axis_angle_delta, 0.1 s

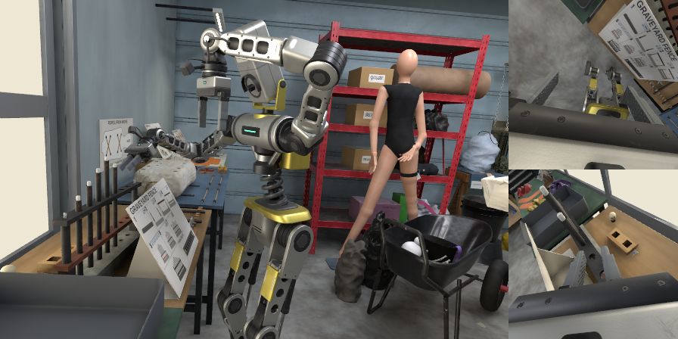R 483 -261 313, 68 50 -53, 52 -84 -14, 27. L 357 188 505, 0 0 -100, 0 -100 0, 110. Base. Camera 733 967 541, -55 -82 -17, -83 55 7

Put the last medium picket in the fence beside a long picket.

right position: -1.3 -3.3 -0.9; rotation: -0.08 0.87 -0.49 9.1
left position: 0.0 0.0 0.0
base: 0.0 0.0 0.0
